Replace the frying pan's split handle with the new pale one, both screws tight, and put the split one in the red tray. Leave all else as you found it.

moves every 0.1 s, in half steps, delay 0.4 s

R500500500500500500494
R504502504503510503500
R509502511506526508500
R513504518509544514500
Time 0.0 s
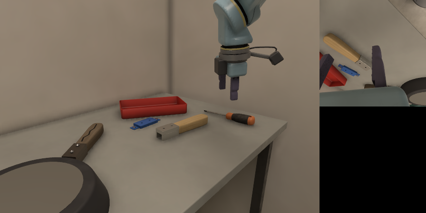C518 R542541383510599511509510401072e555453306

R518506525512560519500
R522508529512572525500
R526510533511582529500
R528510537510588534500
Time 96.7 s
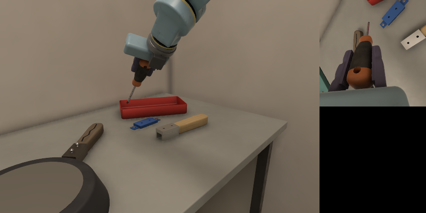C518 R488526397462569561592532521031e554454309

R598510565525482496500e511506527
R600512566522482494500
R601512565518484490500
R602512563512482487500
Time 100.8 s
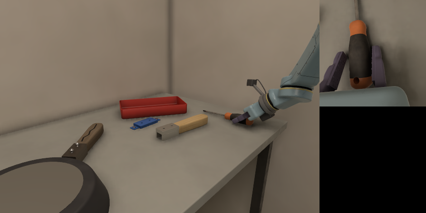C518 R568574434446564555571500570046e587481351

R405490444494476480500
R396500444494476480500
R396498444494478483500
R398498442494480483500
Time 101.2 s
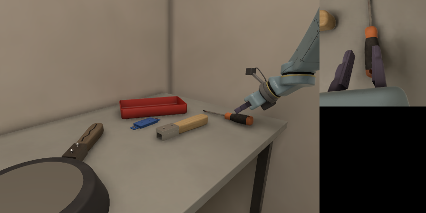C518 R564563430446567551567498574025e581473344

R398498442495482485500
R396498444497486489500
R396496444497490492500
R396496444498494493500
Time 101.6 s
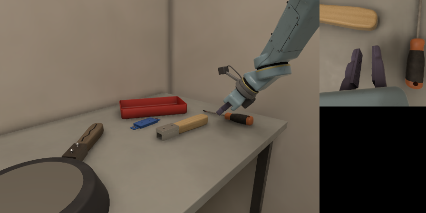C518 R542562418448577538553493585018e568466338

R398496445498496496500
R396496447499500499500
R395496445500506503500
R396494447500510506500e472494480
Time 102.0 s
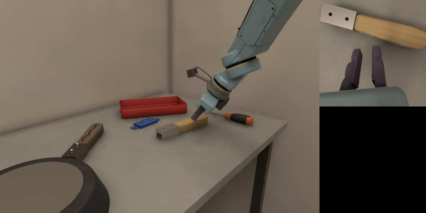C518 R520561406452582531542491590018e556462332

R395492448502514507500e471498484
R402494452503516508500e474500489
R409496453503516511500e483504501
R417496460503516511500
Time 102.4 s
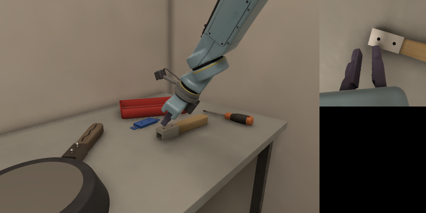C518 R497560394453583531543491590018e547460326

R428496465503516511500
R431492468503516511500e489512523
R425492466503518514500e466512510
R405494455505522515500e449518510
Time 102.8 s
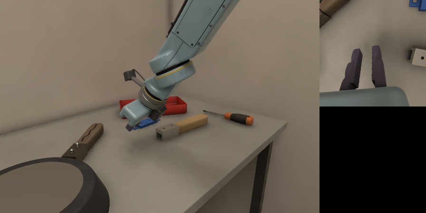C518 R475559384452579538553493584018e541460324

R415506464503522514500
R440528482502514510500
R470532499502506504500
R489518503
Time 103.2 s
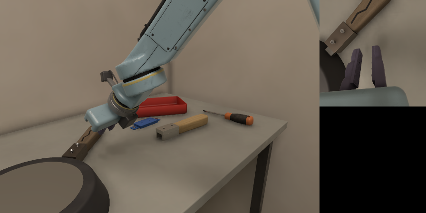C518 R459558376451574545564496576018e538463328

hold
hold
hold
R490506513
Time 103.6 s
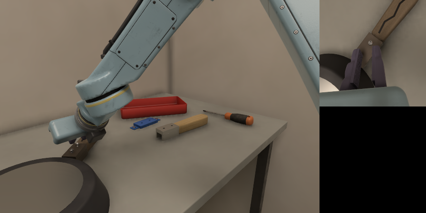C518 R446562372451570552573500568018e528469334

R482512525
R486518520
R493518507500500500495
R497512500
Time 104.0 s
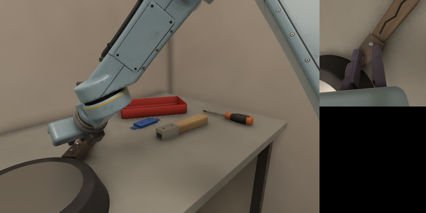C518 R445562372451570553573500568018e528469334

hold
hold
R501500499500500500487
R500500500
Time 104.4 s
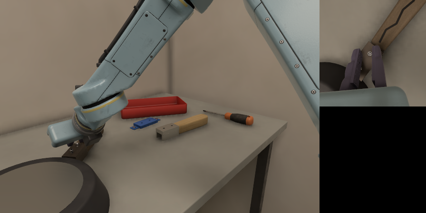C518 R443566375451570553573500568018e525472338

hold
hold
R500500500500498500500
R499500499500484500500
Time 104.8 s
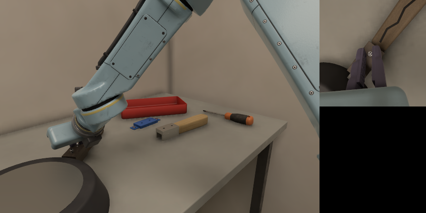C518 R443566375451570552573500568008e525473338

R499500499500470500500
R500500500500464500500
R499498499500466500500
R499496499500478500500
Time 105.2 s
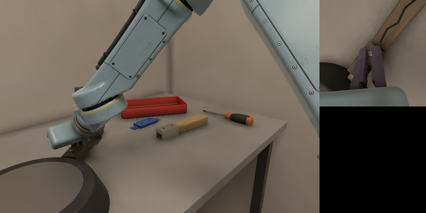C518 R442566375451570552573500569008e525473338

R500492500
R500486500
R500480500
R500478500
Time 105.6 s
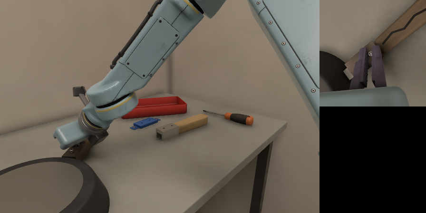C518 R442566375440570539554499584008e531474343

R500482500
R500488500
R500496500
hold
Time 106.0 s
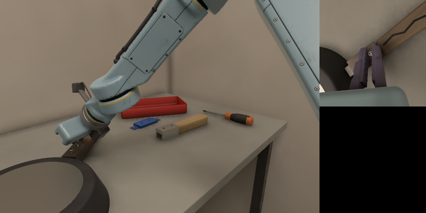C518 R442563375438569537551499586008e532472341

hold
R509482511497506500500
R519466526496516499500
R538474550493528499500
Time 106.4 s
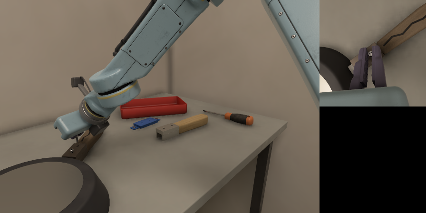C518 R442561375439570537551499586008e532470338

R553494572493540499500
R564504587493542499500e487496485
R565504586494536497500e499502507
R569504590497528497500e515508525
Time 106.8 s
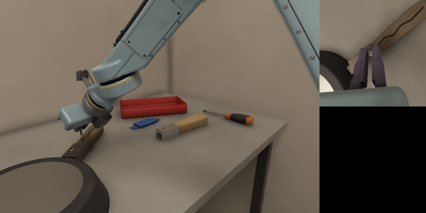C518 R445556378442571540558501582008e532467333

R569504590500520497500e524512536
R565502589503508500500
R562504589507496501500
R553506575507492501500e498512517
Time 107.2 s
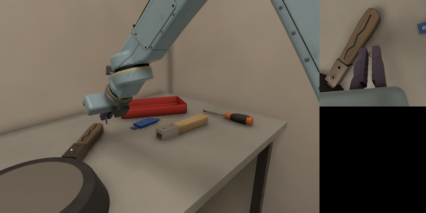C518 R459557397456574551578504562008e530466330

R537506551506492503500e475508501
R527504539507492501500e475508501
R525508537507492501500e489512512
R516526524e485518516
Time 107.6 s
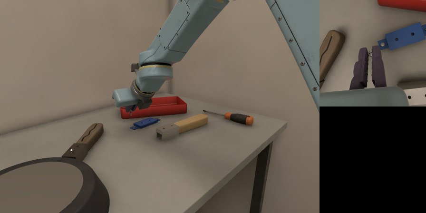C518 R474558416458572555581502559008e535469338

R507540510e474520514
R500530503e476512508
Re492504503
hold
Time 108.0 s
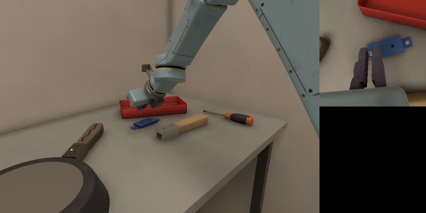C518 R480560424454569555577500564008e531471339

hold
R497508503
R493518507
R493520507
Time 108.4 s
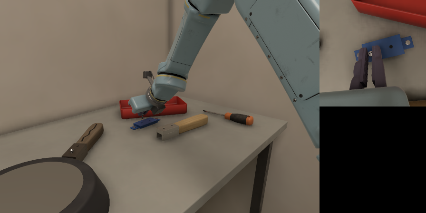C518 R480565425454569555577500564008e528474341

R497514503
R500512500
R500512500
hold
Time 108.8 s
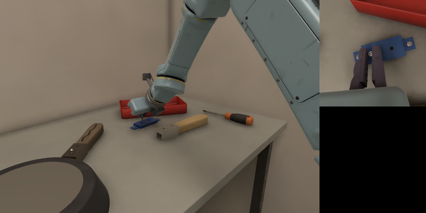C518 R479568426454570555577500564008e526475342

R501502499
hold
hold
R500504500
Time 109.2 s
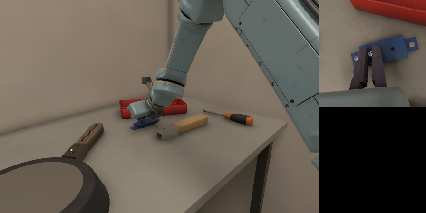C518 R479570426454569555577500564008e524477343

R499506501
R499506501
R500506500500500500510
hold
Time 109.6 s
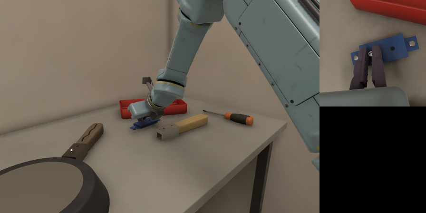C518 R479570426454569555577500564008e524477343

hold
hold
hold
R501496501
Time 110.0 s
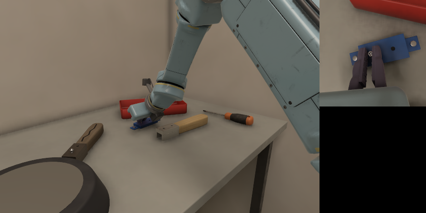C518 R479572426454569555577500564013e523478343

R501490501
R498466496
R492448485500504497500
R483456459500510494500
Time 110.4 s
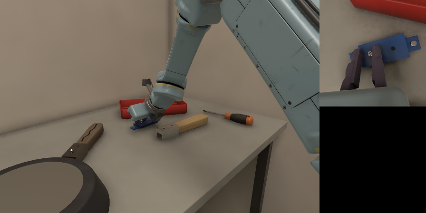C518 R479572426454570555577500564018e523478343

R471480434497516492500
R462490421497516489500
R461490416497514489500
R458492411497510492500
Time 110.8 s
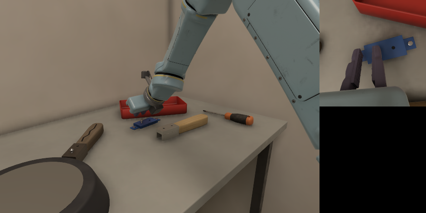C518 R478564424456570556578499562018e526474341

R452494402497502494500
R444490393499492499500
R443490389499478504500
R441490390500466508500
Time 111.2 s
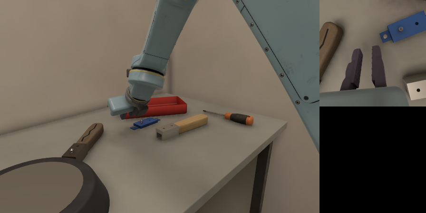C518 R470561406467574559584494554018e517469325

R441490390500458511500
R442492396502456513500
R453510431502466510500
R466532468502480507500
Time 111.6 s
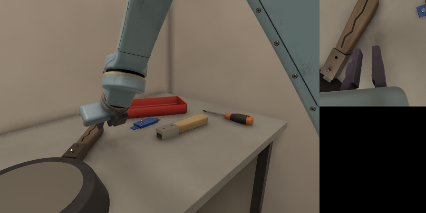C518 R458559383461574554578495563018e512465308

R483530495500492503500
R494512497
hold
hold
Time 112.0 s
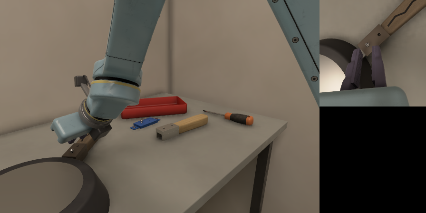C518 R446560365442570542558500581018e510464297

R489508509
R479518516
R482522510
R492518503500500500495
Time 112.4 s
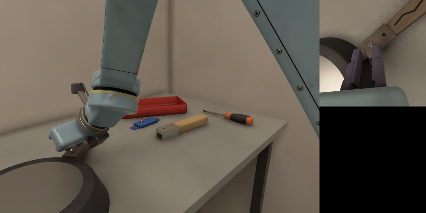C518 R445562365441569541557500582018e506467297

R497510500
hold
R501500499
R501502499500500500487
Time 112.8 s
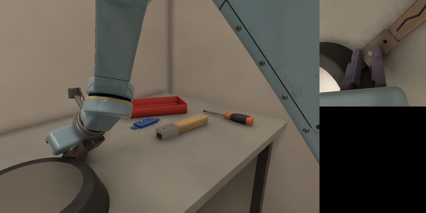C518 R442566367441570541557500582018e502470298

hold
R500500500
hold
R500500500500496500500
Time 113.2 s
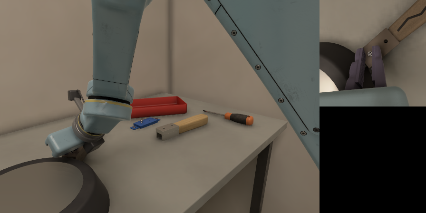C518 R442567367441570541557500582011e500470298

R500500500500484500500
R499500499500470500500
R497500500500464500500e523496549
R499498499500466500500
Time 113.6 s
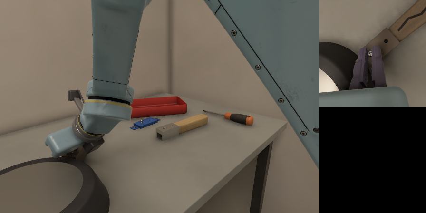C518 R442567367441569541556500583008e500470298

R500496500500478500500
R500492500500492500500
R500484500
R500480500
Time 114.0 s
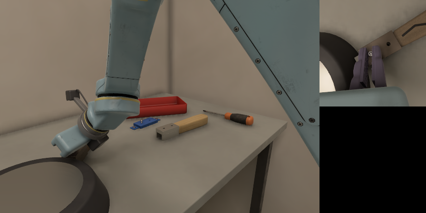C518 R441567366433569527538500593008e503470305

R500480500
R500482500
R500488500
hold
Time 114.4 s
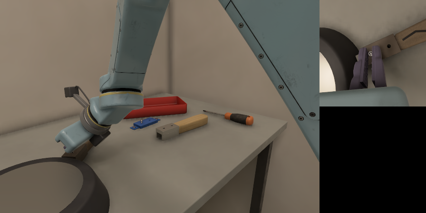C518 R441564366432569523531500595008e506469308

hold
R510482515500504500500
R524466533499508499500
R541476561499516499500
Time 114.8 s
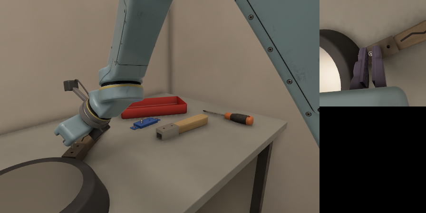C518 R441561366432569523532500595008e509467307

R555494585500524497500
R564504596500526497500
R567504596499526499500
R565504594499526499500
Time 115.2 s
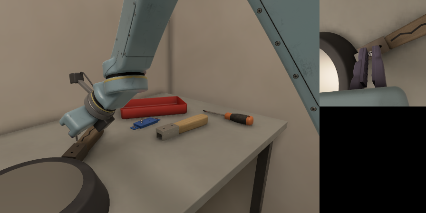C518 R445557371433570525536500593008e512466308

R565504597500526500500
R565504594501526501500
R567504596501526501500
R565502594501526501500
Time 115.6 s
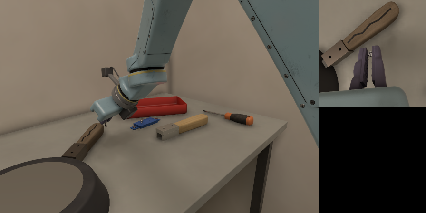C518 R459557392440571537553500585008e513467315

R565502597503526500500e494524544
R559506589503524500500e491528544
R550514575501520501500
R533530547501512501500
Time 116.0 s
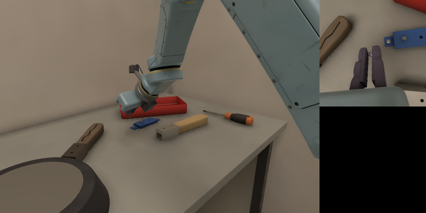C518 R473558412448571548568500573008e514470324

R513540518
R501530501
R500510500
hold
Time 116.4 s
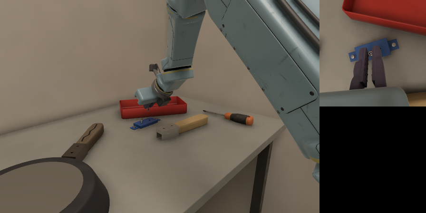C518 R486561430456570557579500561008e513476334

hold
R496510504
R492518509
R493522507
R497518503500502500500
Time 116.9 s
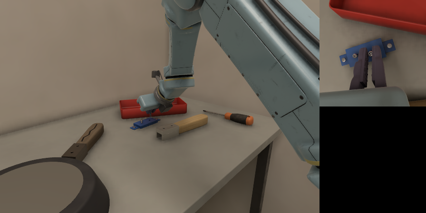C518 R486566431457569557580500561008e512479337

R500510500
hold
hold
hold
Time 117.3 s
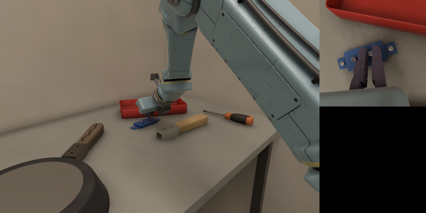C518 R485569432457570557580500561008e510482339

R500504500
R500506500
R500508500
R500506500500500500510
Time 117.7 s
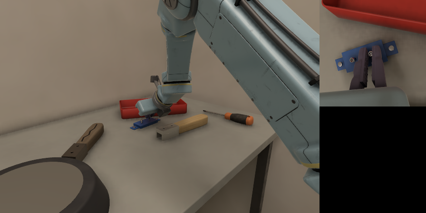C518 R485570432457570558580500560008e510482339

hold
hold
hold
hold
